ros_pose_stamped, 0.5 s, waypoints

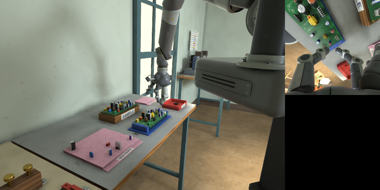R 679 62 95, 7 1 -100, 99 12 7, 17, tips 0 -21 175, 30 124 157, 0 19 178, -30 125 157. Base. Camera -321 455 419, 93 -26 -26, -27 -96 1
pose: {position: {x: 0.6786, y: 0.0616, z: 0.0949}, orientation: {x: 0.663, y: 0.748, z: 0.026, w: 0.025}}
gripper: {position: 0.0173}
thumb: {thumb_x: 0.0000, thumb_y: -0.0213, thumb_z: 0.1754}
index: {index_x: 0.0303, index_y: 0.1244, index_z: 0.1569}
middle: {middle_x: 0.0000, middle_y: 0.0193, middle_z: 0.1780}
ring: {ring_x: -0.0303, ring_y: 0.1245, ring_z: 0.1568}
base: {forward: 0.0000, left: 0.0000, turn_left: 0.000}

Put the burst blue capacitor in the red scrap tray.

pose: {position: {x: 0.6716, y: 0.0675, z: 0.0635}, orientation: {x: 0.663, y: 0.748, z: 0.020, w: 0.016}}
gripper: {position: 0.0176}
thumb: {thumb_x: 0.0000, thumb_y: -0.0211, thumb_z: 0.1754}
index: {index_x: 0.0303, index_y: 0.1244, index_z: 0.1568}
middle: {middle_x: 0.0000, middle_y: 0.0194, middle_z: 0.1774}
ring: {ring_x: -0.0303, ring_y: 0.1246, ring_z: 0.1567}
base: {forward: 0.0002, left: 0.0000, turn_left: 0.000}
